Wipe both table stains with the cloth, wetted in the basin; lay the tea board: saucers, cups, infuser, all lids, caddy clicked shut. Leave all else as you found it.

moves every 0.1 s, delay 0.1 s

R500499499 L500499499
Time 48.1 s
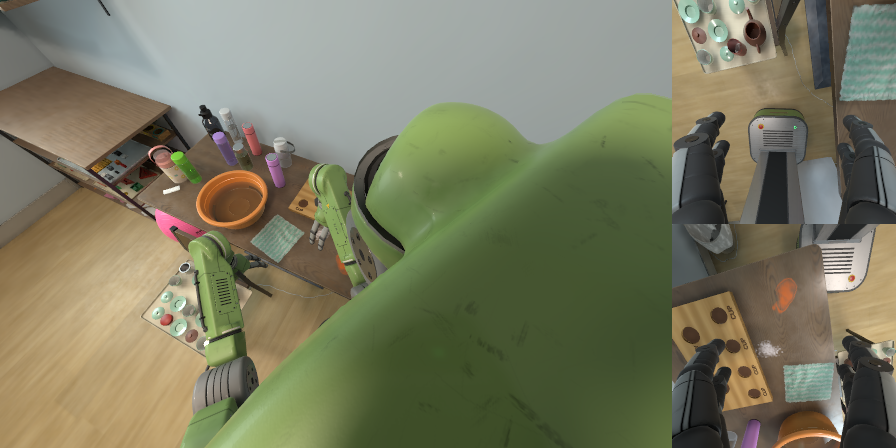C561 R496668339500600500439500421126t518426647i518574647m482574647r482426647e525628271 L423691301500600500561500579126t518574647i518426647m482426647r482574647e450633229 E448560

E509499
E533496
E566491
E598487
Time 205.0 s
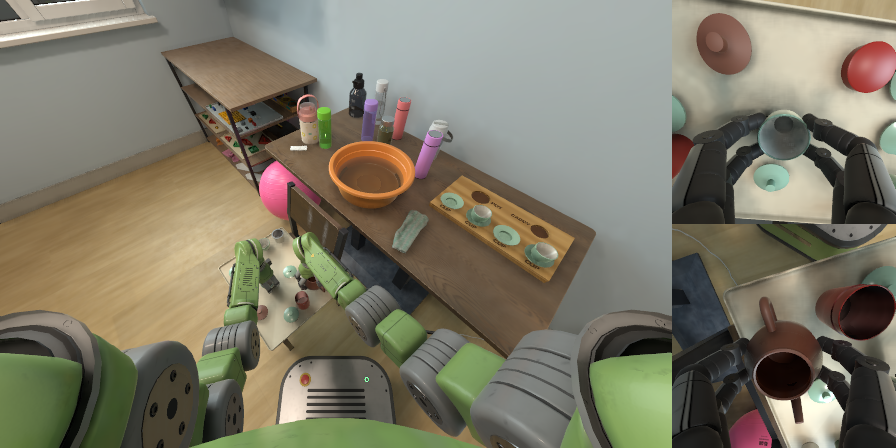C554 R479712337500600500412500453072t519455647i518544647m482543647r482456647e523626279 L431720336500600500426500567039t519527646i518472647m482473646r482527646e448635263 E500553

R499446500e504495495 Le500499501
R497444501
R496444503
R495444504499502500500
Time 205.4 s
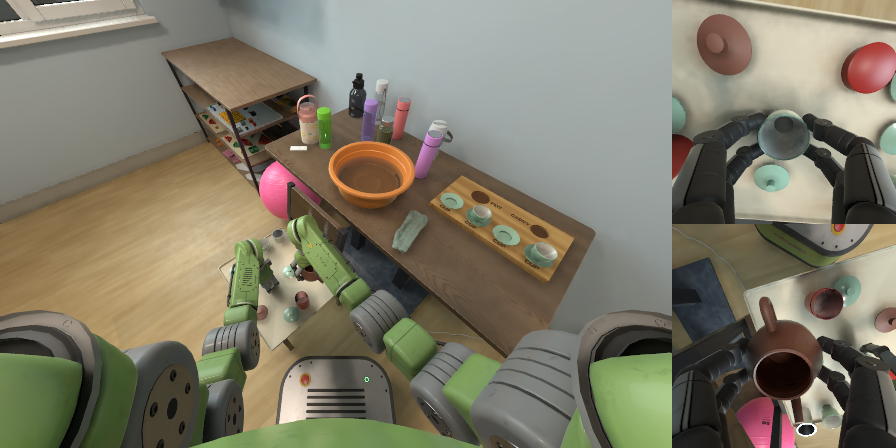C554 R478690338500600500412500453072t519455647i518544647m482543647r482456647e525624276 L431720336500600500426500567039t519527646i518472646m482473646r482527646e447634264 E500553

R494444504500505500500
R494444503500506499500
R495444503499507499500
R496443503499508500500 L501497500
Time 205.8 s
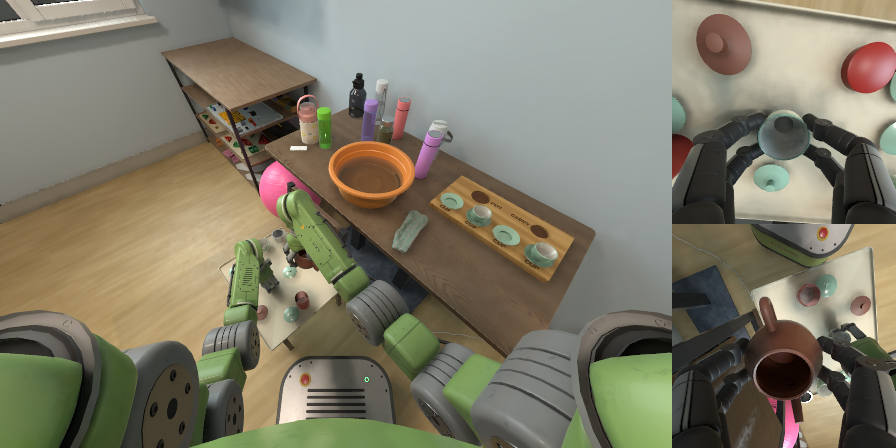C554 R475663340500600500408500460072t519455647i518544647m482543647r482456647e522613279 L431720336500600500426500567039t519527646i518472646m482473646r482527646e447634264 E500553

R498443503500508500500 L501488500
R501444504500507500500 L502476500
R505446511500507500500 L506464502500502500500
R509449520500508500500e497456518 L510454507500504500500e501494500
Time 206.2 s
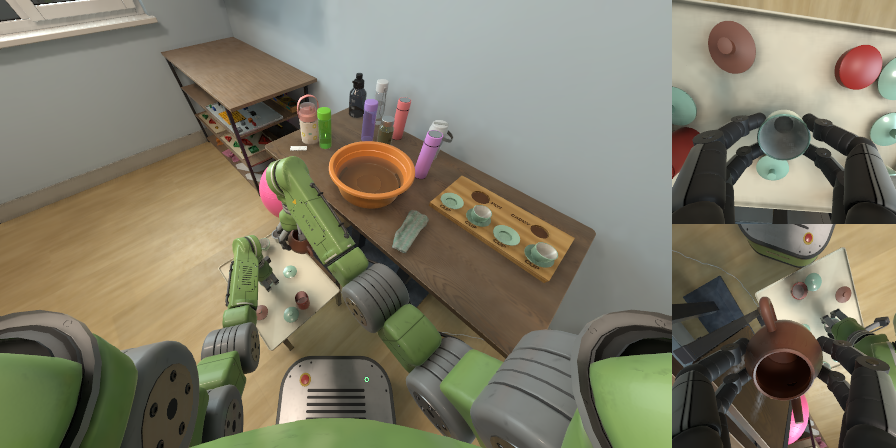C554 R475640343499600500404500471072t519455647i518544647m482543647r482456647e520600283 L432711336500600501427499568039t519527646i518472646m482473646r482527646e448633262 E500553

R512454528499508499500e499473511 L514450512499506500500t500493498i500511497m500510498r500489498e502487508
R515458533500507500500e497490516 L518450514499507500500t500492498i500513496m500512497r500488497e503482513
R516462537500507500500 L521450515499507500500t500491498i500514496r500487497
R518463539499507500500 L522451516500507500500
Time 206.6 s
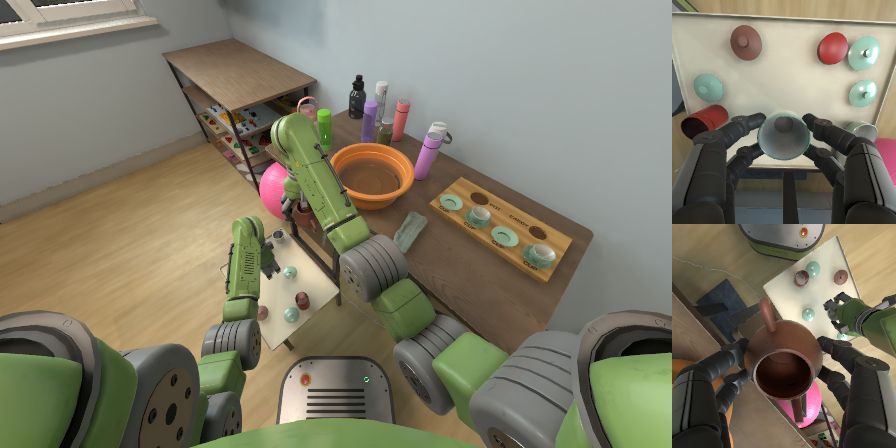C554 R480625355499600501402500481072t519455647i518544647m482543647r482456647e519593291 L438694341500600501433500574038t519527646i518473646m482474646r482527646e449630264 E500553

R521465538500507500500 L521451516500507500500
R525468536501508500500 L522451516499507499500
R532472534501508500500 L523450516499507499500
R538478531501507500500 L523451516500508500500
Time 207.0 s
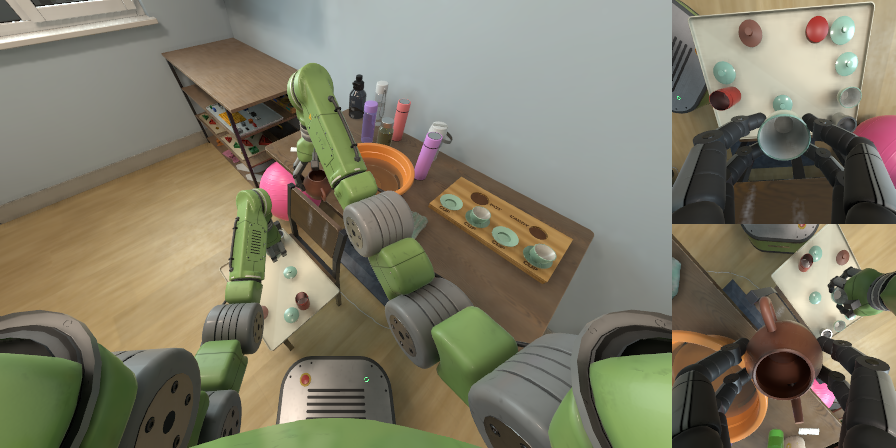C554 R489611371500600499400500492072t519455647i518544647m482543647r482456647e520578305 L447673349500600500441500581038t519527646i518473646m482474646r482527646e451622271 E500553

R545487524501507500500 L524452517500508500500
R551495516501507500500 L525453517500507500500
R555498509501507500500 L527453517500507500500
R555498505500508500500 L529455516500507500500
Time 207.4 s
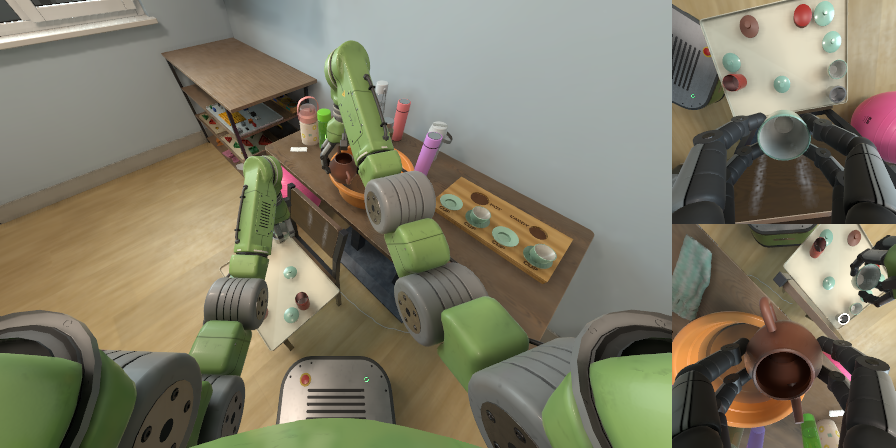C554 R509607381500600500400500503072t519455647i518544647m482543647r482456647e529572312 L457652356500600500451500587038t519527646i518473646m482474646r482527646e454611280 E500553

R555499503500508500500 L531456517500507500500
R555499502500507500500 L532458518500507500500
R555499501500507499500 L534461518500507499500
R554499500500507499500 L536463517500507499500
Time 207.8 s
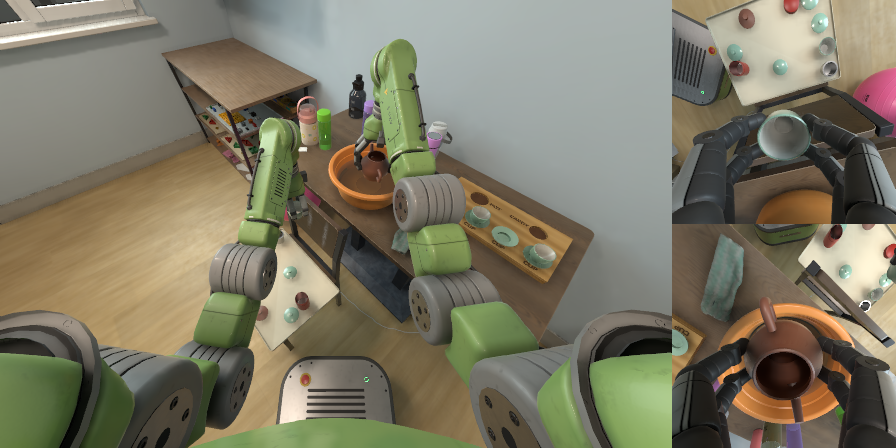C554 R536607384500600500401500515072t519455647i518544647m482543647r482456647e544572312 L472632366500600500462500592038t519527646i518473646m482474646r482527646e461593293 E500553

R554498499500508500500 L539464516501507500500
R555498499500508500500 L541466514501507500500
R555499499500507499500 L544468512501507500500
R554498500500507499500 L545471509501507499500
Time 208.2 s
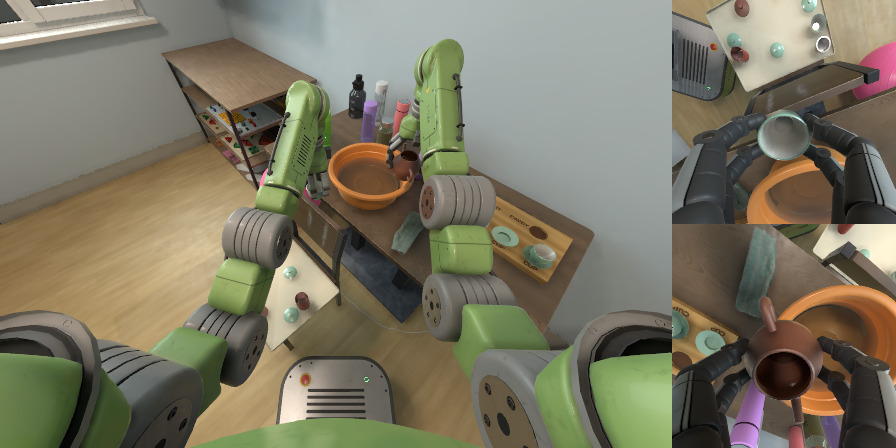C554 R560607384499600500404500527072t519455647i518544647m482543647r482456647e556572312 L490618373500600500472500596038t519527646i518473646m482474646r482527646e471579302 E500553

R552498500500507499500 L546474505501507499500
R549498499500507500500 L545478502501506499500
R540498498501506500500 L537483500500505499500
R529497498501504499500 L527488499500504500500
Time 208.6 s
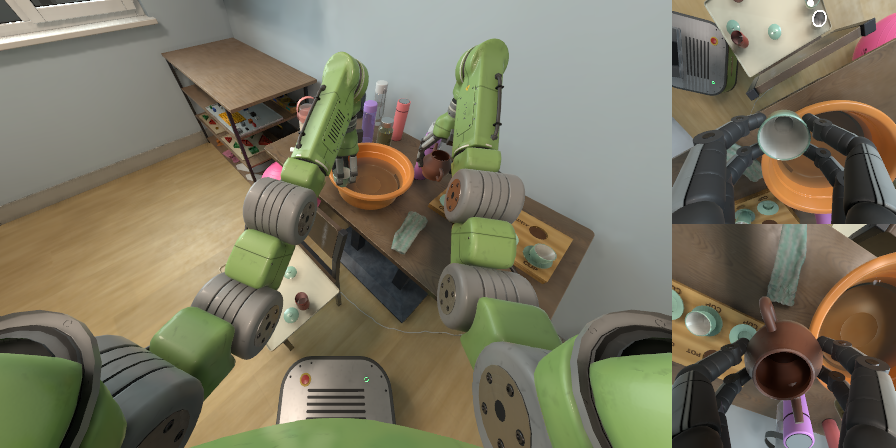C554 R581607385499600500407499536072t519455647i518544647m482543647r482456647e567571314 L509608375500600499481501598038t519527646i518473646m482474646r482527646e481569306 E500553

R514498498 L514494498
L502497498501501499500
hold
hold
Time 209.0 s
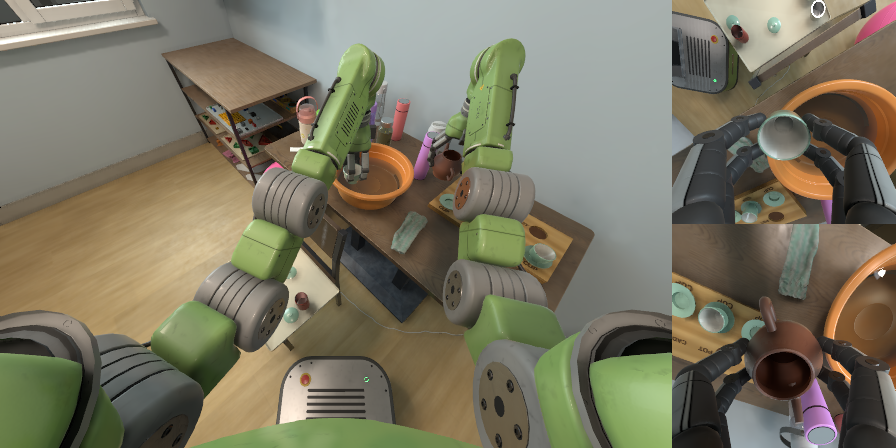C554 R585607385500600500407500538072t519455647i518544647m482543647r482456647e569571314 L513607375500600500483500599038t519527646i518473646m482474646r482527646e483567307 E500553

R499498498 L499500498
hold
B501498497
B505492486
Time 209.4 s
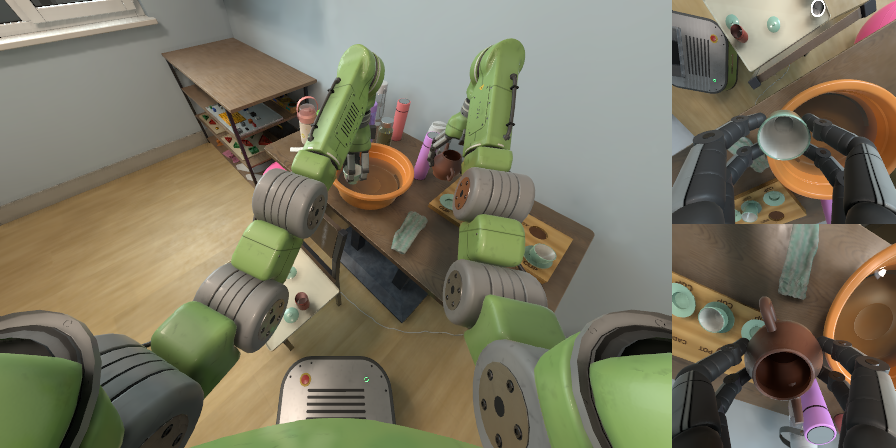C554 R585607385500600500407500538072t519455647i518544647m482543647r482456647e568571314 L513607375500600500483500599038t519527646i518473646m482474646r482527646e483567307 E500553

B511484471
B516477456
B519470444
B522464436
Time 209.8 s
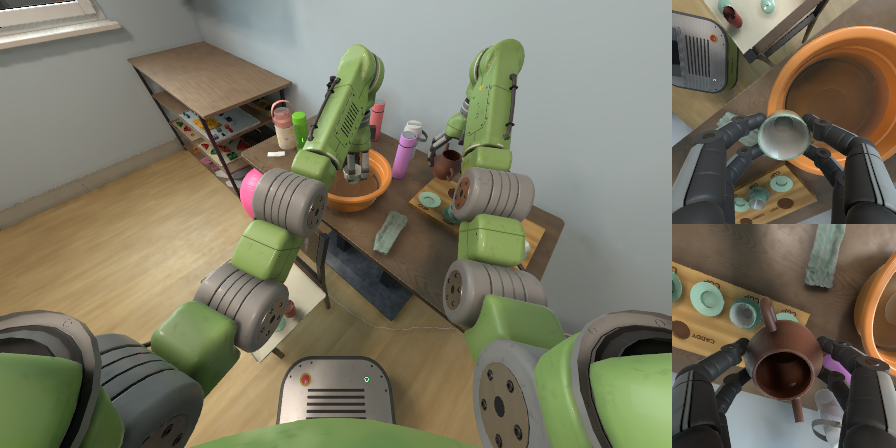C554 R586607385500600500407500538072t519455647i518544647m482543647r482456647e570571314 L514607375501600500483500599038t519527646i518473646m482474646r482527646e484568307 E500553

B524461431
B524461428
B522462430
B521465436
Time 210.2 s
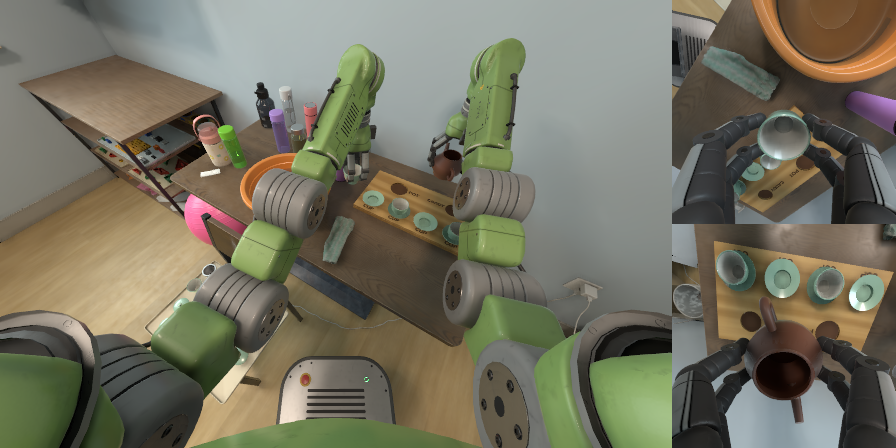C554 R585607385500600500407500538072t519455647i518544647m482543647r482456647e568571313 L513607374500600500483500599038t519527646i518473646m482474646r482527646e483567306 E500553

B519470445
B515477456
B510484470
B505492486
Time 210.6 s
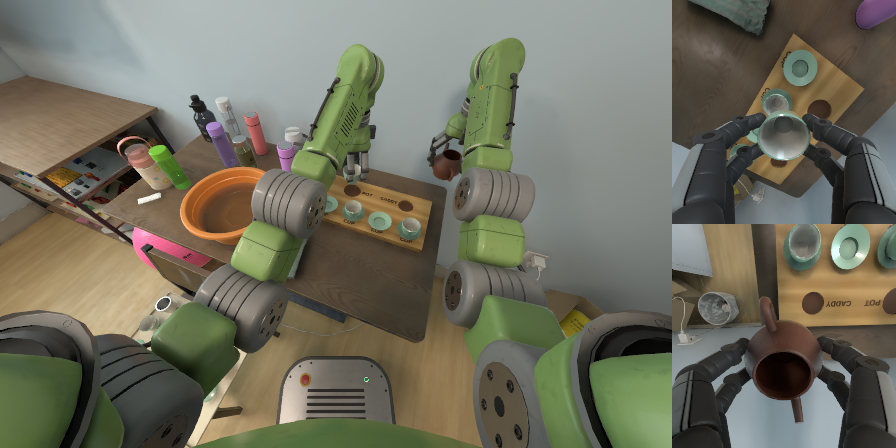C554 R585608385499600500407500538072t519455647i518544647m482543647r482456647e567571313 L512607374500600500483500599038t519527646i518473646m482474646r482527646e481567306 E500553

hold
hold
hold
hold
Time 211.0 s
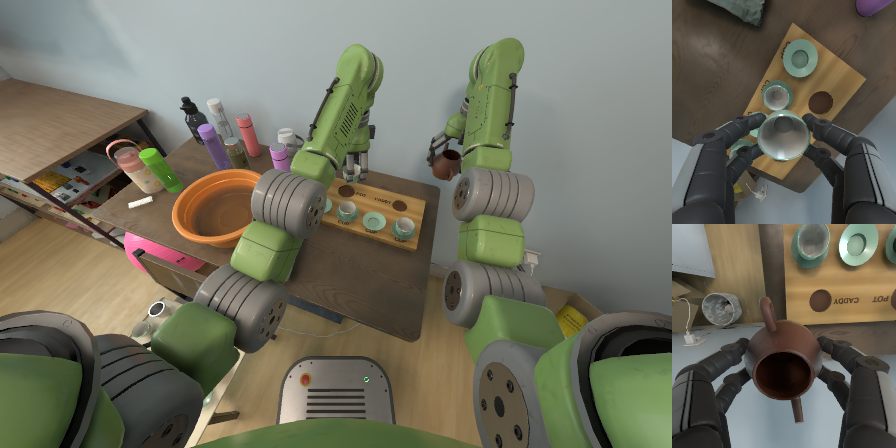C554 R585607385500600500407500538072t519455647i518544647m482543647r482456647e569571314 L513607375501600500483500599038t519527646i518473646m482474646r482527646e483568307 E500553

hold
hold
hold
hold
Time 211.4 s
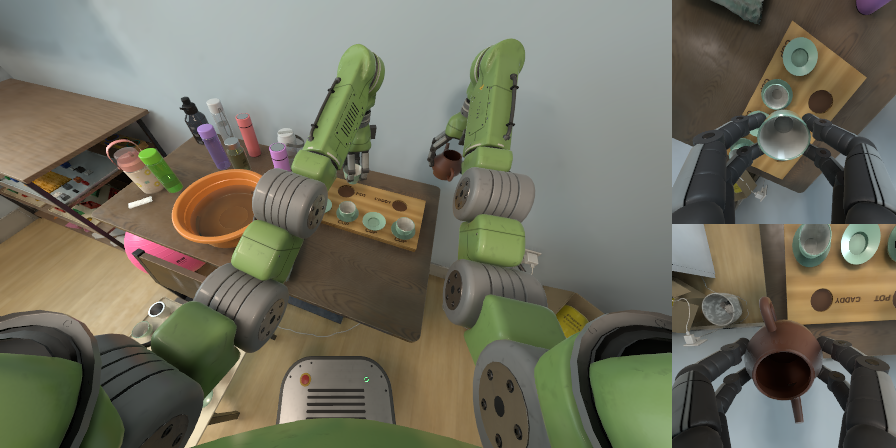C554 R585607385500600500407500538072t519455647i518544647m482543647r482456647e568571314 L513607375500600500483500599038t519527646i518473646m482474646r482527646e483567307 E500553

hold
L505505494500501500500
L513512489500503500500
R500498498 L520520484500504500500
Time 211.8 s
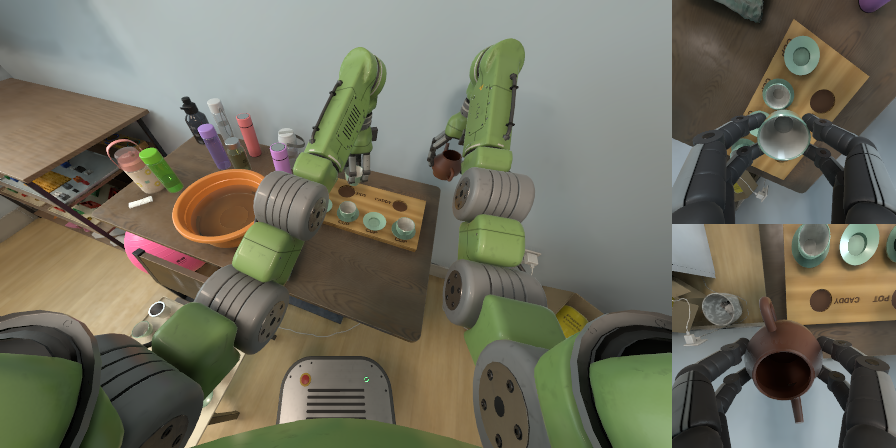C554 R585607385500600500407500538072t519455647i518544647m482543647r482456647e569571314 L515609373500600500484500599038t519527646i518473646m482474646r482527646e484568306 E500553

L523525481500505500500
L526530479500506500500
L526532479500507500500
L522534482500506500500
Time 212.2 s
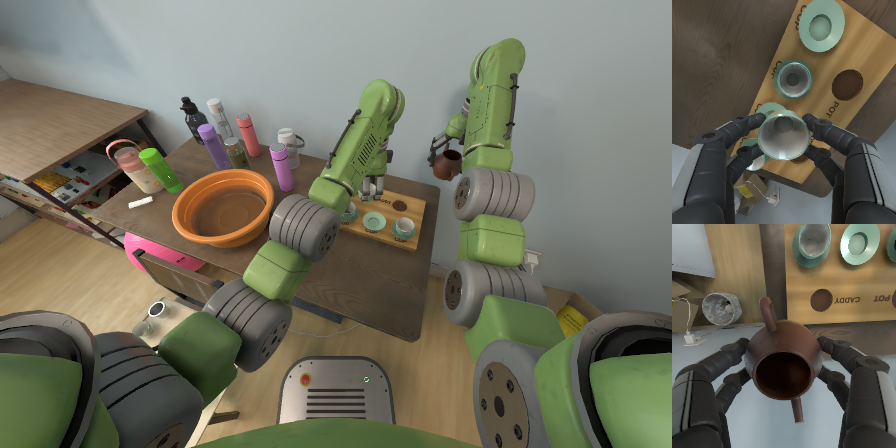C554 R585607385500600500407500538072t519455647i518544647m482543647r482456647e569571314 L526621366500600500492500600038t519527646i518473646m482474646r482527646e488578302 E500553

L516533486500504499500
L509528491500502499500
L503522495
L500512497
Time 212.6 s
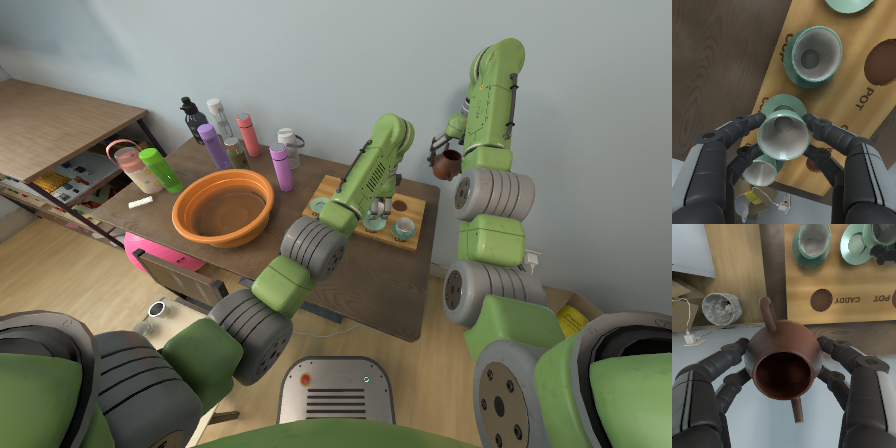C554 R585607385500600500407500538072t519455647i518544647m482543647r482456647e568571314 L533636361500600499498501600038t519527646i518473646m482474646r482527646e491591298 E500553

hold
Lt499491498i501513497m501511498r501487497
Li501513497m501511498r501487497
Li501513497m501511498r501487497
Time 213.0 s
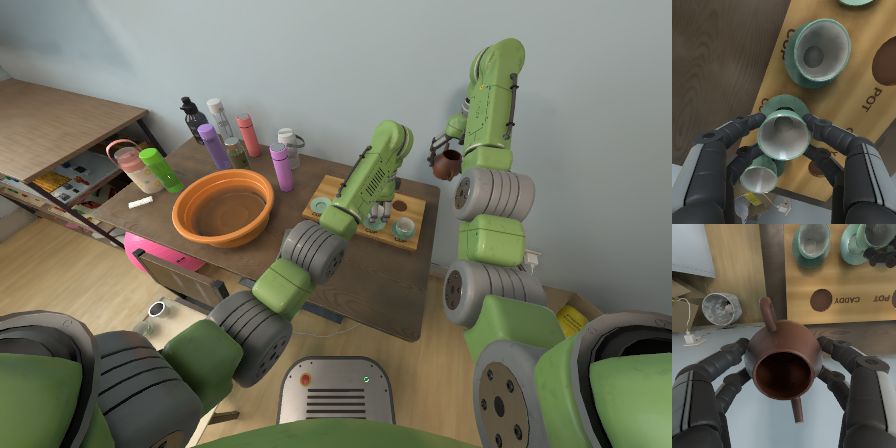C554 R585607385500600500407500538072t519455647i518544647m482543647r482456647e568571314 L533637361500600500498500600038t519527646i518473646m482473646r482527646e491591298 E500553

Li501514496m501512497r501488497
L498499499
L497499498
hold
hold
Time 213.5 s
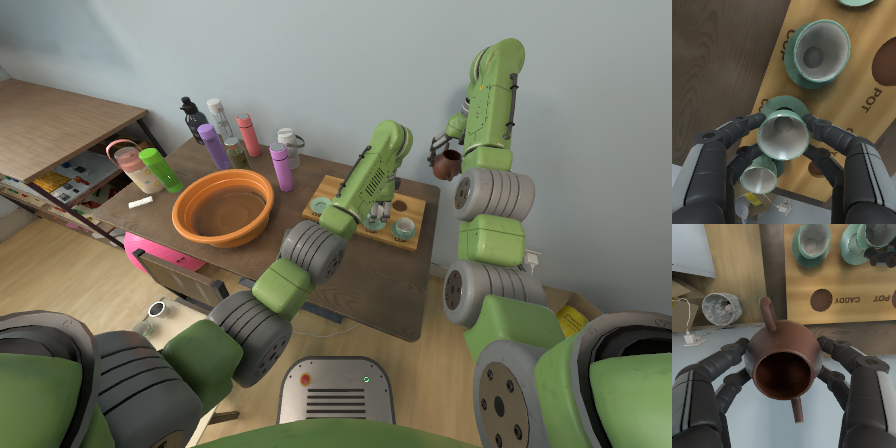C554 R585607385500600500407500538072t519455647i518544647m482543647r482456647e568571314 L533637361500600500498500600038t518527646i518472646m482473647r482527646e491592298 E500553

hold
L500506499
L501513500501501501500
L500514499
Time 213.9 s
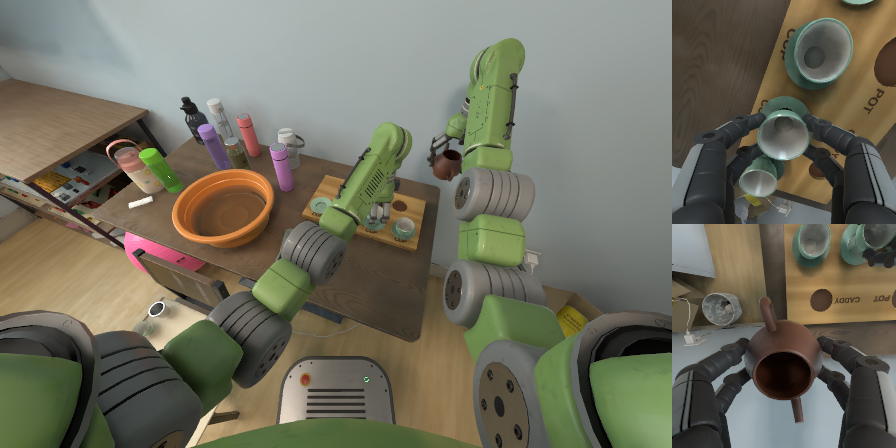C554 R585607385500600500407500538072t519455647i518544647m482543647r482456647e569571314 L533640361500600500498500600038t518527646i518472646m482473647r482527646e491593298 E500553

L499509499t500494498i501510497m501509498r501491498
L499505499t500498499i500504499m500503499r500497499
Lt500501500i500499500m500499500r500501500
Lt500501500i500499500m500499500r500501500
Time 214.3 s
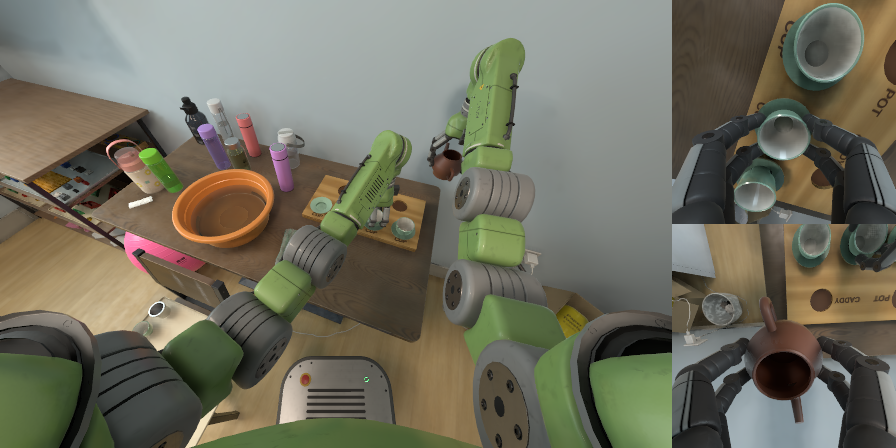C554 R585607385500600500407500538072t519455647i518544647m482543647r482456647e568571314 L533643361499600500499500600040t518528646i518471646m482472647r482528646e491595297 E500553

Lt500502500i500498500m500498500r500501500
Lt500502500i500498500m500498500r500502500
Lt500505500i500495500m500494500r500505500
L498499498m500495500r500505500
Li500497500
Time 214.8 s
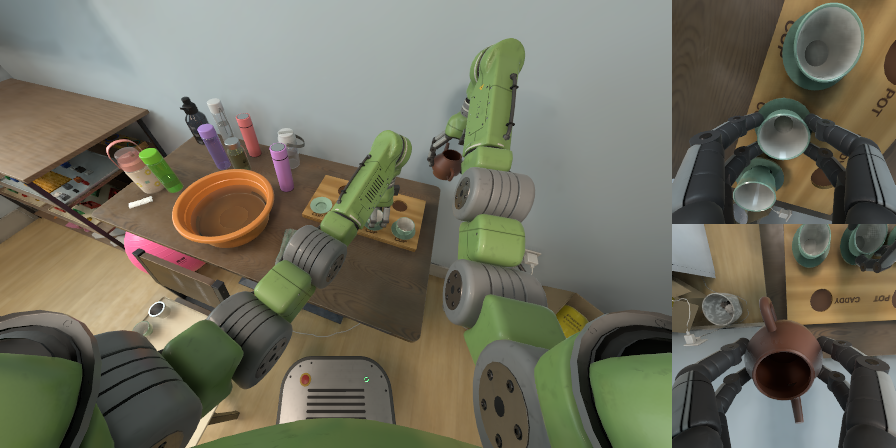C554 R585607385500600500407500538072t519455647i518544647m482543647r482456647e568571314 L533643361499600500499500600046t519531646i518469646m482469647r482530646e491595297 E500553

hold
hold
hold
R492502499500493500500 L499488499
R485506499500486500500e492502499 L497476499500499500500e501492503
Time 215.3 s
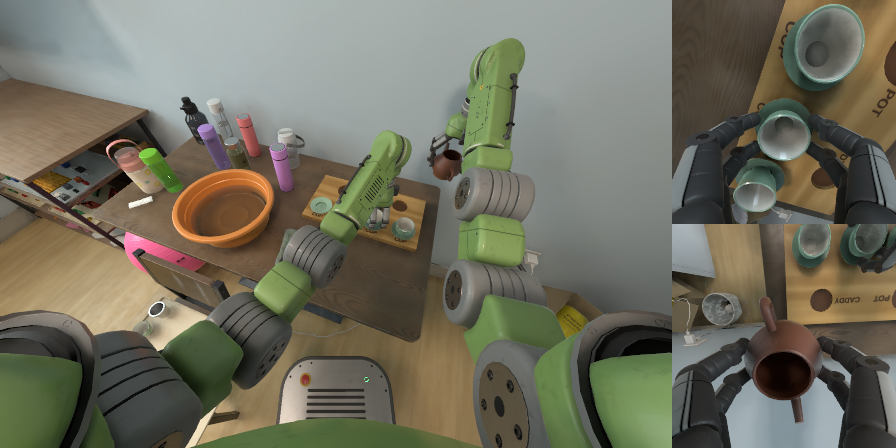C554 R584608385500600500406500534072t519455647i518544647m482543647r482456647e568571314 L533641361499600500499500600052t519534646i518466646m482466647r482534646e491594298 E500553

R481508499500483500500i501487499m501487499r501515499 L483472501500495500500
R481508499500482500500 L467475503500492500500
R481508500500482500500 L454481504500490500500
R481509500500483500500 L446486505499489500500
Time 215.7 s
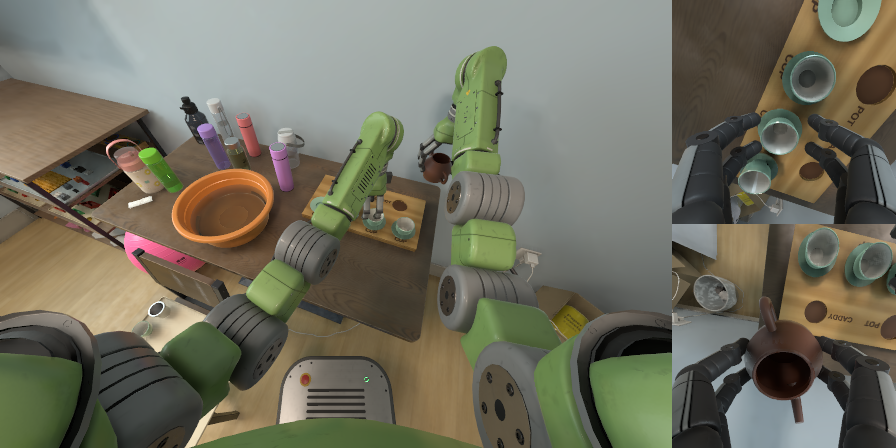C554 R578611386500600500401500511072t519455647i518544647m482543647r482456647e565572313 L524631363500600501490499600052t519534646i518466646m482466647r482534646e488592298 E500553

R482508500501483500500 L444490506499489500500
R482508500501483500500i501487499m501487499r501515499 L444490506500489500500
R482508500500482500500i501487499m501487499r501515499 L444490505500489501500
R482508499500483500500i501487499m501487499r501515499 L444489506499489501500
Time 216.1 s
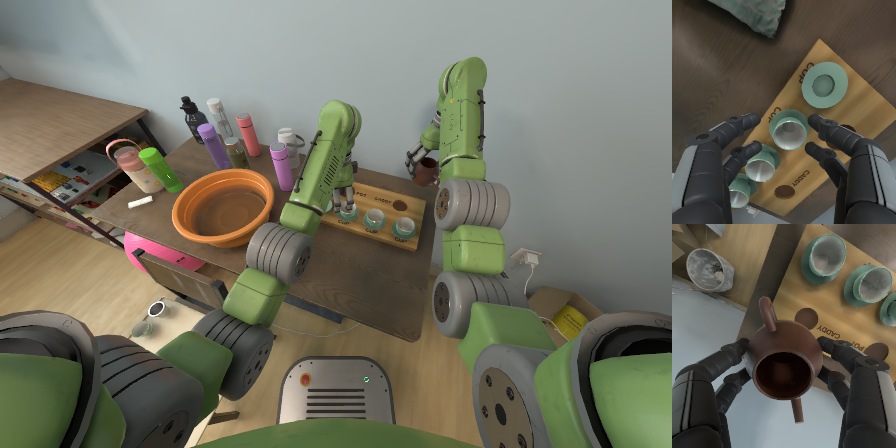C554 R569616387500600500402500481072t519455647i518544647m482543647r482456647e560576313 L497626366500600501472499596052t519534646i518466646m482466647r482534646e473590296 E500553

R482508499500483500500i501487499m501487499r501515499 L444490506499490501500
R484507500500485500500i501487499m501487499r501515499 L444490506500490501500
R491504500500491500500i501487499m501487499r501515499 L445490506500489500500
R496500499i501487499m501487499r501515499 L445490506500489500500
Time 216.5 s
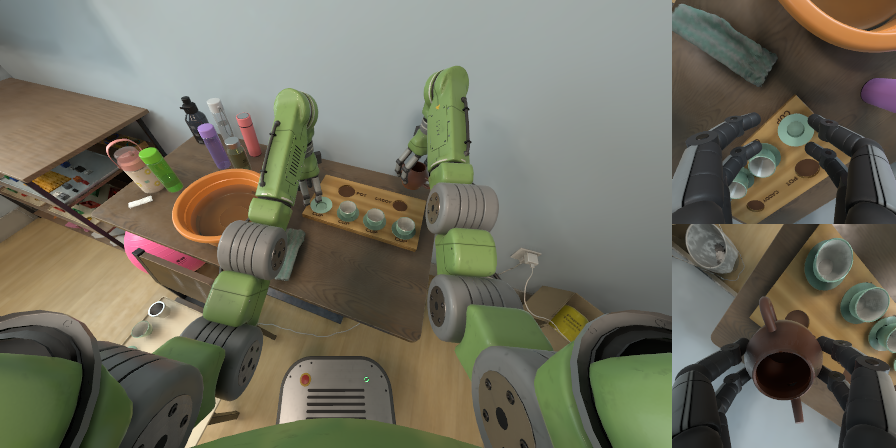C554 R564620387500600500407500462072t519455647i518544647m482543647r482456647e558578313 L476622368500600500459500591052t519534646i518466646m482466647r482534646e465587296 E500553

R499498498t499507499i501487499m501487499r501515498 L445489505500489501500
R500498498501500500500i501487499m501487499r501515498 L445489505500489501500
Ri501487499m501487499r501515499 L445489506500489500500
R500498498i501487499m501487499r501514499 L445490506500490500500
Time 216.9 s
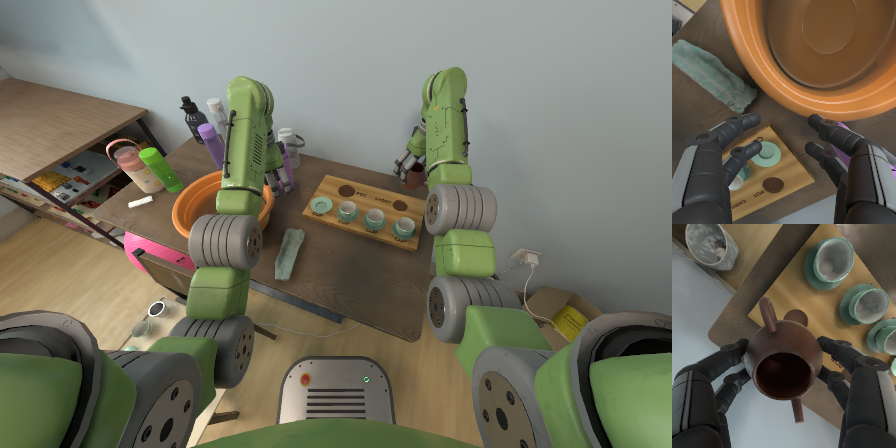C554 R563620387500600501408500461073t518455646i518544647m482543647r482456647e557578312 L449618372500600500442500582052t519534646i518466646m482466647r482534646e451582299 E500553

Ri501487499m501487499r501514499 L446489506500490501500
Ri501487499m501487499r501515499e499489501 L446490505500489501500e476480507
Ri501487499m501487499r501515499e499491501 L446490503501489501500
L446490500501489501500
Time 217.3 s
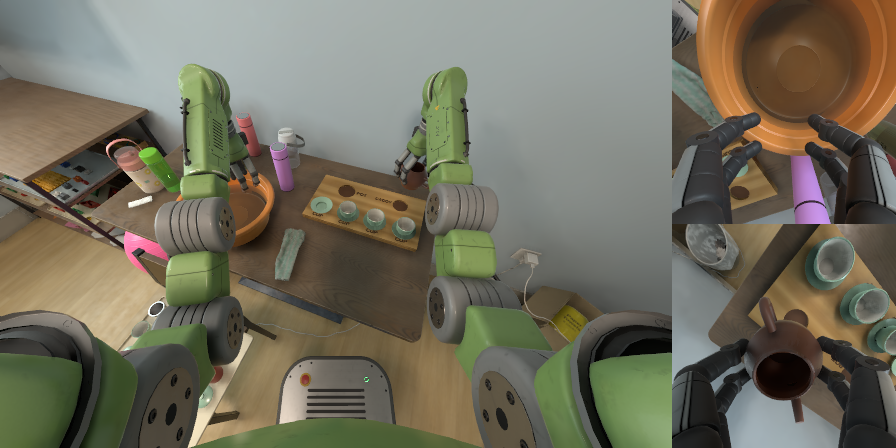C554 R563620387500600500408500461073t518455646i518544647m482543647r482456647e558578312 L428614374500600499431500573052t519534646i518466646m482466647r482534646e443577301 E500553

L448494490501490500500
L450498480500490500500
L450499475500489501500
L451499474500489501500
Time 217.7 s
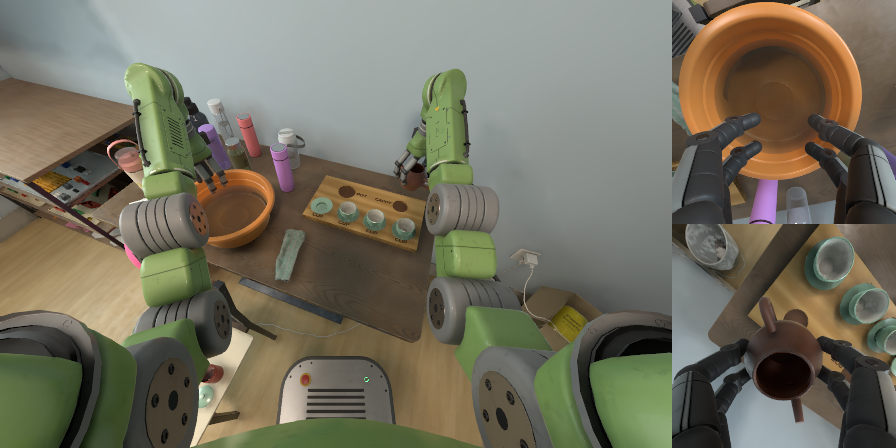C554 R563621387500600500408500461073t518455646i518544647m482543647r482456647e558577312 L406613369500600500421500561052t519534646i518466646m482466647r482534646e432575300 E500553

L451499474500489500500
L451499474500489500500
L451499474500490501500
L451499473500490501500
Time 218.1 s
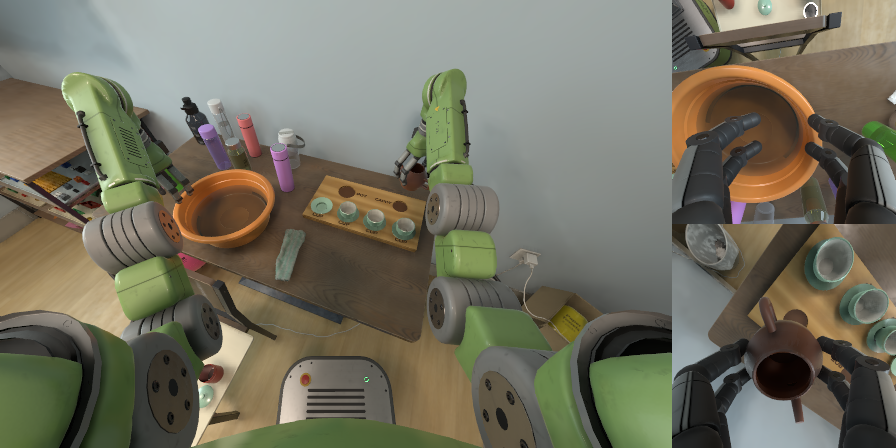C554 R563620387500600500408500461073t518455646i518544647m482543647r482456647e558577312 L381613356500600500411500545052t519534646i518466646m482466647r482534646e419575293 E500553

L452500472500489501500
L456502470500489501500
L470512463500489500500
L485523456500489500500
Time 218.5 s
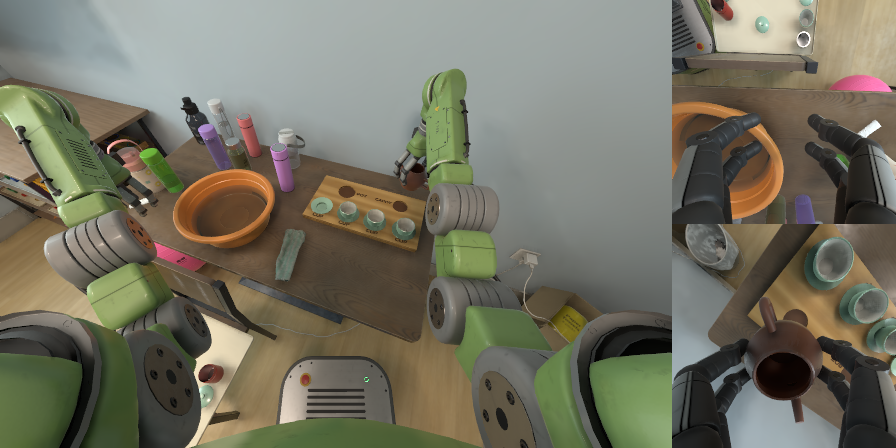C554 R564620387500600500408500461073t518455646i518544647m482543647r482456647e558577312 L364614345500600500405500532052t519534646i518466646m482466647r482534646e412575290 E500553

L493527453500490501500e507527471
L496527452499490501500e510524469
L496527453499490500500
L496527456499490500500
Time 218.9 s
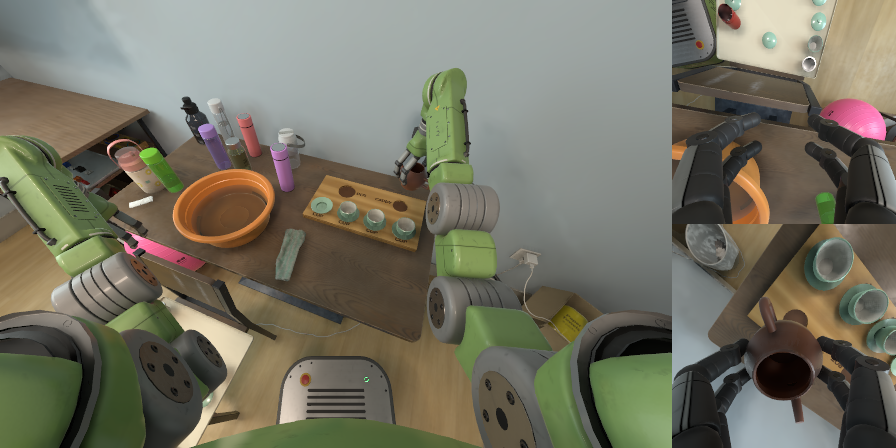C554 R563620387500600500408500461073t518455646i518544647m482543647r482456647e558577312 L360627323499600500401499514052t519534646i518466646m482466647r482534646e415589273 E500553

L497522464499492500500
L498516473499494500500
L500508485
L501502495500499500500
